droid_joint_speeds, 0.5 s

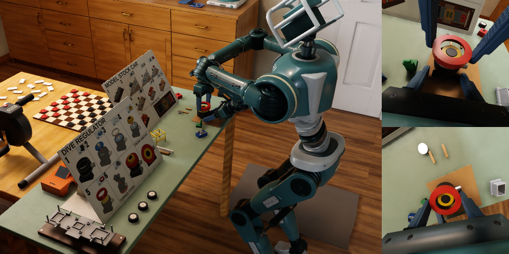R joints 92 9 -102 81 -87 78 -108, 476 14 76, 1 0 -100, -1 -100 0, 66. L joints 95 -6 -133 107 -140 87 -37, 448 8 21, 79 15 -59, 18 -98 -1, 70. Torso joints 341. Base. Camera -491 1489 1090, 48 -69 -54, -81 -58 1

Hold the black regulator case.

[-0.05, -0.01, -0.03, -0.02, -0.04, -0.04, 0.00, 0.49, 0.00, 0.00, 0.00, 0.00, 0.00, 0.00, 0.00, 0.36, 0.000, 0.000, 0.000, 0.000]
